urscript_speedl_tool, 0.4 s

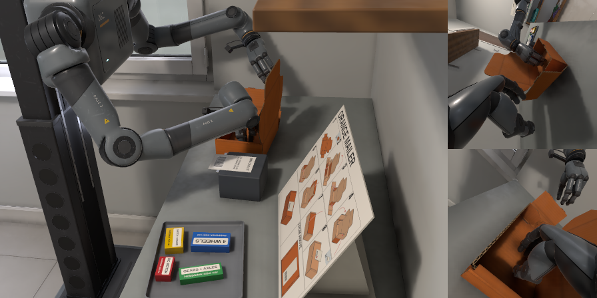R 28 757 1331, 9 99 -5, 26 3 97, 28, tips 17 24 123, 26 69 124, 6 69 125, -13 40 67. L 120 651 1579, 53 82 -22, 7 21 97, 50, tips 17 -13 124, 26 -79 125, 6 -79 124, -13 -40 67. Base. Camera 778, -3 50 86, 100 5 0

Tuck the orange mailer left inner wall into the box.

speedl(in_tool([0.000, 0.000, 0.000, 0.00, 0.00, 0.00]), a=5) # right
rq_move(157) # right
set_thumb([0.000, 0.000, 0.000]) # right
set_index([0.000, 0.000, 0.000]) # right
set_middle([0.000, 0.000, 0.000]) # right
set_ring([0.000, 0.000, 0.000]) # right
speedl(in_tool([0.008, 0.006, 0.026, 0.06, -0.08, 0.02]), a=5) # left
rq_move(117) # left
set_thumb([0.000, 0.000, 0.000]) # left
set_index([0.000, 0.000, 0.000]) # left
set_middle([0.000, 0.000, 0.000]) # left
set_ring([0.000, 0.000, 0.000]) # left
set_base([0.000, 0.000, 0.000])
